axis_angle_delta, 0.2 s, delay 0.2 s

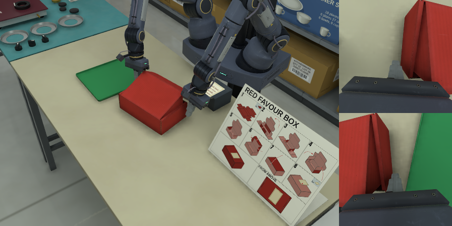R 458 -211 54, 14 18 -97, 2 -98 -18, 0. L 456 93 52, 14 -18 -97, -2 -98 18, 0. Base. Camera 1346 783 1052, -56 -50 -67, -68 74 1

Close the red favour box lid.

right position: -0.6 0.0 -1.8; rotation: -0.84 0.52 -0.13 0.4
left position: -0.6 -0.2 -1.7; rotation: 0.93 0.34 0.09 0.4; gripper: 0.0
base: 0.0 0.0 0.0
